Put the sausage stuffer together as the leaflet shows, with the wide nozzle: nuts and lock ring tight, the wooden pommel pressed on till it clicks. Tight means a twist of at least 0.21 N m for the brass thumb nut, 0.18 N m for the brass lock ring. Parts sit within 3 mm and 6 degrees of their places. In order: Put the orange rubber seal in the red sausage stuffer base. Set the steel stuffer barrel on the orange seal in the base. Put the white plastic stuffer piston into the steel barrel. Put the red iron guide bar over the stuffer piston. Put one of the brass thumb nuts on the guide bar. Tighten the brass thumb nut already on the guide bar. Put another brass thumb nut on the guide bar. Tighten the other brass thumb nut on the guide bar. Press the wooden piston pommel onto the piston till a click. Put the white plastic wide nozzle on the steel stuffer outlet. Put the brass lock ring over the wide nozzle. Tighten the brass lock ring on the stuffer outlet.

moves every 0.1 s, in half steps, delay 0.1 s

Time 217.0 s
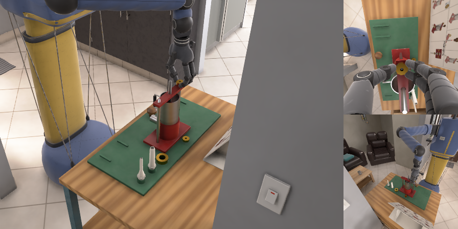C539 R525722581502600501574499433022t500477677i515521678m485521678e420620552

R500496502500466500500t500497500i500503500m500503500
R500496502500438500500t500496500i500504500m500504500
R498498502500416500500t500495500i500506500m500506500
R498496500500404500500t500496500
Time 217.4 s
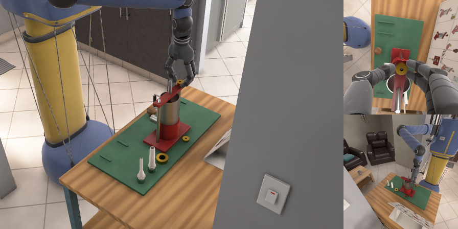C539 R525722581502600501593499462029t500473677i515525678m485525678e420616552

R500496500500404500500t500497500m500502500
R500498502500402500500
R500498502500404500500e507480507
R500496502500402500500
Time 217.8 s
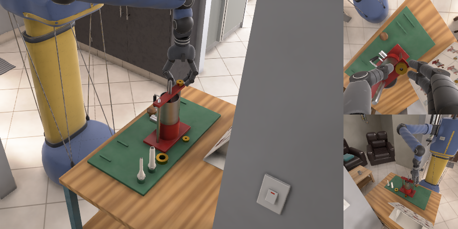C539 R524722580501600503595498532037t500470677i515528678m485529678e421612553

R502496502500402500500
R500498502500402500500e512476512
R502496502500402500500
R502496500500398500500
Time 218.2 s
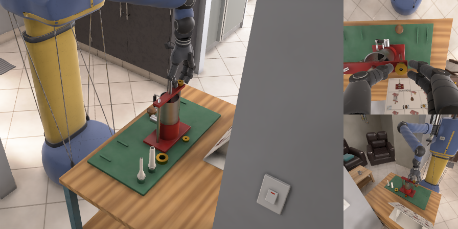C539 R525722580500600503550498587036t500470677i515529678m485529678e423606556

R502500502500398500500e511474514
R502496502500400498500
R501496504500400500500e515468519
R501496504500398500500
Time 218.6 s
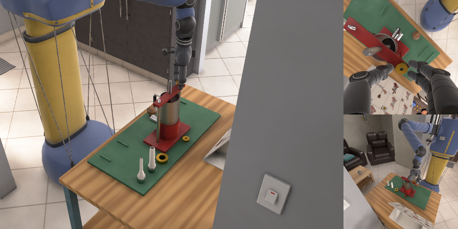C539 R525723580499600502487498599037t500470677i515529678m485529678e425601558

R501496506500396500500
R501496504500396498500e514468521
R499496504500396498500
R499494506500394500500
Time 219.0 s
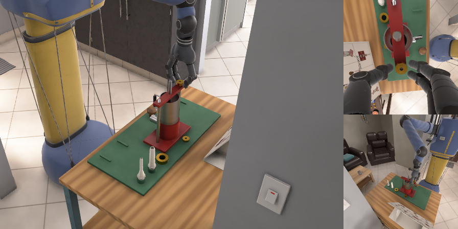C539 R526723580498600501417498556037t500470677i515529678m485529678e428591564

R499496506500394500500
R501496506500394498500e510466522
R499498506500394498500
R499496504498394500500
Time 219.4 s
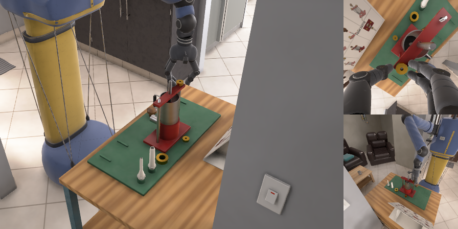C539 R526722581499600499402499480037t500470677i515529678m485529678e430583568

R497498504500392500500
R497496506500394500500e511466527
R495496503500394498500
R497494504500394498500
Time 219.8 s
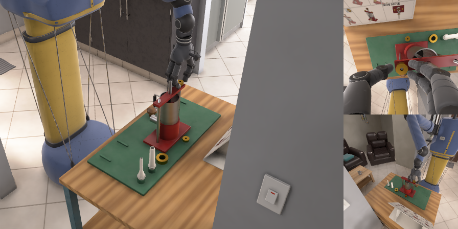C539 R525723581500600498445499416037t500470677i515529678m485529678e431574574

R495498503500396500500e512470531
R497498504500400500500
R497496504500412500500e509486518
R499496504500446500500
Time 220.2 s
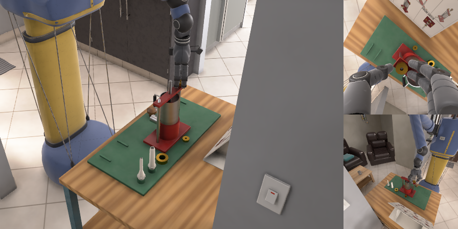C539 R525723581501600499509499400037t500470677i515529678m485529678e433569580

R498498502
hold
hold
Rt500505500i500495500m500496500e498516487
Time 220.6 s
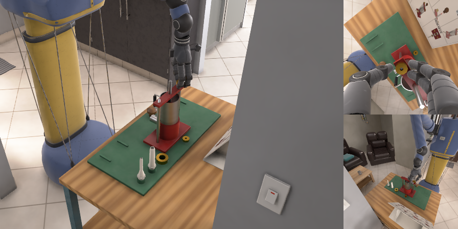C539 R525723581502600500532499405037t500470677i515529678m485529678e433567580

R499496504500504500500t500512500i500488500m500489500
R500498502500508500500m500489500
R500498502500512500500t500506498i500495498m500496499
R499498504500520500500t500513494i500491496m500492497
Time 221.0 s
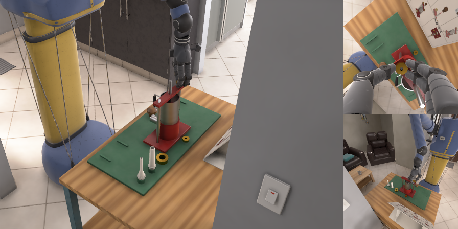C539 R525722581502600500528499404021t500477677i515520679m485521678e432569579

R501498504500536500500t500522489i500485493m500485493
R502496502500560500500t500520491m500486494
R502496502500582500500t500520491i500485494
R502496502498594500500t500522490i500483493m500484494
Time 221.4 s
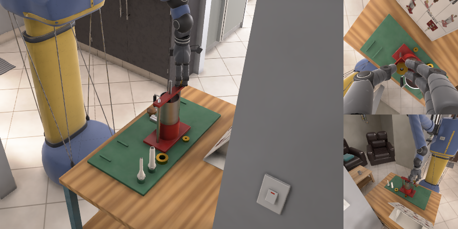C539 R525723581501600500495500400018t500479676i515520677m485520677e431574574

R502496502498596500500i500483494
R502496502500598500500m500485494
R502496500500598500500
R502496500500594500500
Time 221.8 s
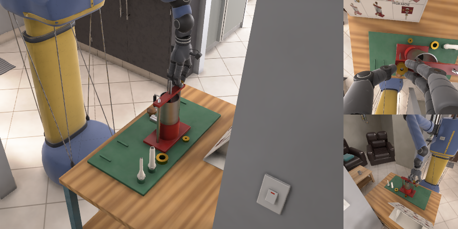C539 R525723581501600499431500428018t500479675i515519677m485520677e429582568

R500494500500594500500e501538484
R500496500500596500500
R500496500500598502500
R500494502500598502500
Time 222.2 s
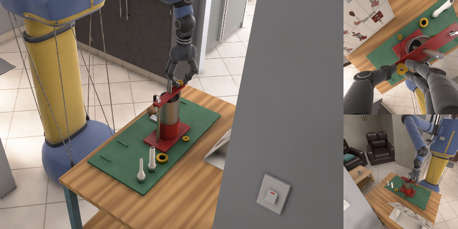C539 R526723581499600499401499490018t500479675i515519677m485520677e428589564

R498496502500596500500e499538484
R498496502500594500500
R498494502500596500500
R498496502500596500500
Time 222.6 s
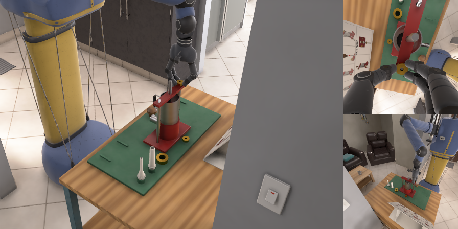C539 R526723580499600501418498557018t500479675i515520677m485520677e426597560

R497496504500594500500e500534490
R497494504500594502500
R497494504500596502500
R497496504500598500500
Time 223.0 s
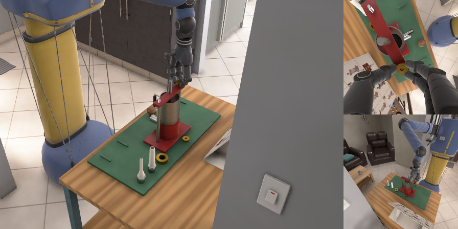C539 R525723580499600502475498597018t500479675i515520677m485520677e424603557

R497496506500596500500e494532489
R497494506500596500500
R497494506500594500500
R497494506500596500500
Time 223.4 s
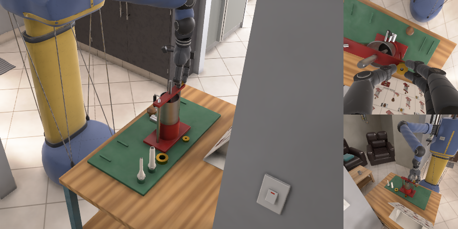C539 R525723580500600503543498590018t500479675i515519677m485520677e422610554

R499496506500592500500e497526493
R499496506500560500500
hold
hold
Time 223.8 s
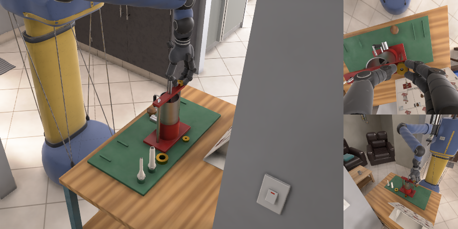C539 R524723580500600502582499557018t500479676i515518677m485520677e421612553

R501496504500502498500
hold
hold
Rt500517493i500489495m500488496
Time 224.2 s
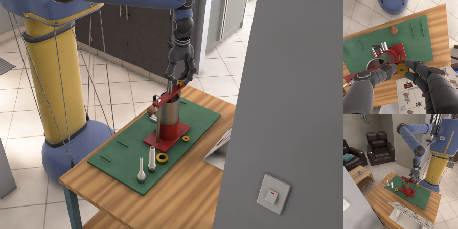C539 R524723580501600503582498557018t500479675i515518677m485520677e421613553

Rt500506498i500496499m500496499
Rt500499500i500501500m500501500
Rt500498500i500502500m500502500
Rt500497500i500504500m500503500
Rt500497500i500504500m500504500
Rt500494500i500509500m500506500
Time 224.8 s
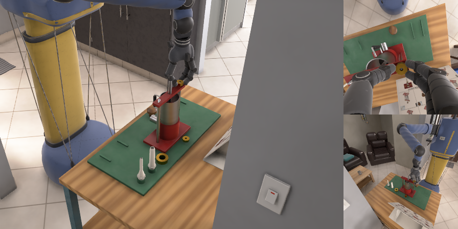C539 R525723580501600503582498557024t500475676i515521678m485523677e421613553

Rt500494500m500505500
Rt500496500m500503501
Rm500502501
hold
